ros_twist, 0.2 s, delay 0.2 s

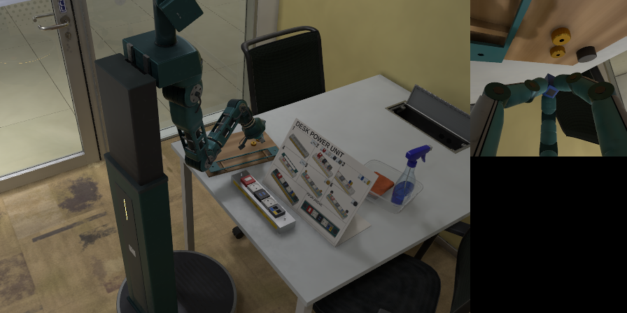R 533 104 83, 65 31 -69, 10 87 49, 11, tips 0 -10 151, 14 8 152, -14 8 152. Base. Camera -669 -1160 1323, 51 60 -62, 78 -63 2

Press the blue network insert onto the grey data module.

twist: {linear: {x: -0.199, y: -0.159, z: 0.028}, angular: {x: -1.11, y: 0.30, z: 0.67}}
gripper: {position: 0.010}
thumb: {thumb_x: 0.000, thumb_y: -0.005, thumb_z: 0.006}
index: {index_x: 0.000, index_y: 0.000, index_z: 0.000}
middle: {middle_x: 0.005, middle_y: 0.000, middle_z: 0.000}
cmd_vel: {linear: {x: 0.000, y: 0.000}, angular: {z: 0.00}}
